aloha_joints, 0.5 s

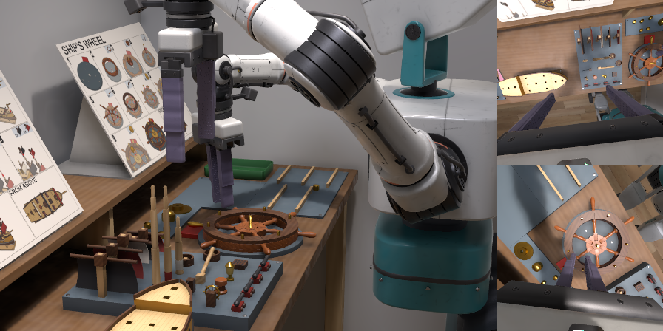R joints 101 24 -87 91 -78 101 23, 451 -96 74, -5 -5 -100, -70 71 0, 24. L joints 155 46 -122 90 132 -110 39, 380 290 289, 0 0 -100, 0 -100 0, 128. Torso joints 214. Base. Camera 1 1392 584, 25 -93 -27, -97 -26 -1
[2.709, 0.807, -2.121, 1.575, 2.303, -1.915, 0.682, 1.00, 1.767, 0.424, -1.518, 1.590, -1.356, 1.766, 0.410, 0.18, 0.214, 0.000, 0.000, 0.000]

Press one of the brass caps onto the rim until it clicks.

[2.709, 0.806, -2.120, 1.571, 2.304, -1.917, 0.681, 1.00, 1.756, 0.299, -1.529, 1.346, -1.485, 1.775, -0.749, 0.18, 0.213, 0.000, 0.000, 0.000]
